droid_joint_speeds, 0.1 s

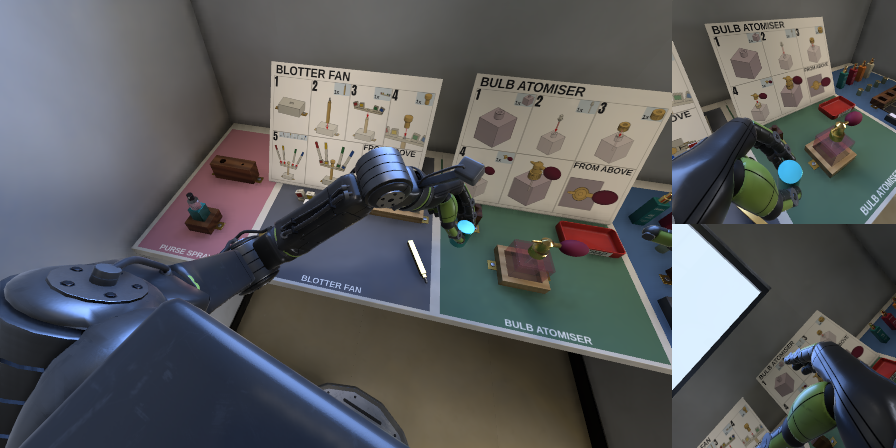R joints 9 22 18 139 -125 60 -103, 447 -197 328, 45 89 -4, 89 -45 7, 96, tips 15 -12 123, 21 106 124, 4 106 125, -13 107 122, -28 104 102. L joints 35 17 -35 120 31 -84 65, 465 -14 156, 0 -61 -79, -100 1 -1, 24, tips 15 -24 124, 24 -62 126, 6 -63 125, -10 -42 56, -22 -42 51. Torso joints 415. Base. Camera 87 36 557, 54 30 -79, 49 -87 0

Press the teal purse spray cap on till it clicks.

[0.00, 0.00, 0.00, 0.00, 0.00, 0.00, 0.00, 0.00, 0.000, 0.000, 0.000, 0.000, 0.000, 0.000, 0.000, 0.000, 0.000, 0.000, 0.000, 0.000, 0.000, 0.000, 0.000, 0.08, 0.31, 0.43, 0.16, 0.22, -0.29, 0.09, 0.91, 0.000, 0.000, 0.000, 0.000, 0.000, 0.000, 0.000, 0.000, 0.000, 0.000, 0.000, 0.000, 0.000, 0.000, 0.000, 0.000, 0.000, 0.000, 0.00]
